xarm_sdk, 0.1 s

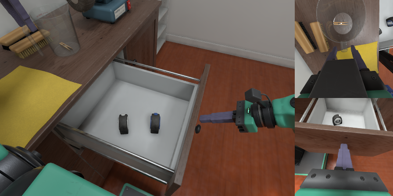R 423 -43 155, 1 77 -64, 100 0 1, 0. L 404 535 361, 8 -1 -100, -16 -99 0, 46. Camera 123 29 581, 57 24 -79, 38 -92 0
right.set_servo_cartesian([423.1, -42.8, 154.9, 179.5, -50.0, 90.2])
right.set_gripper_position(0)
left.set_servo_cartesian([403.9, 534.9, 360.6, 180.0, -4.8, -9.3])
left.set_gripper_position(486)

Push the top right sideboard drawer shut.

right.set_servo_cartesian([422.1, -11.7, 148.7, 179.4, -50.3, 90.3])
right.set_gripper_position(1)
left.set_servo_cartesian([402.6, 532.8, 390.8, 180.0, -4.8, -9.3])
